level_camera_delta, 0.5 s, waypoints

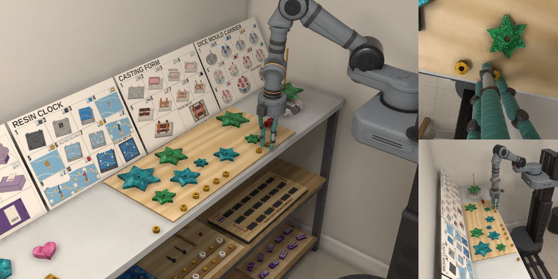R 227 1049 1695, 0 100 0, -34 0 94, 28. Base. Camera 1075, 0 52 85, 100 -1 0

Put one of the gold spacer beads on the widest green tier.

R501483502500500500495
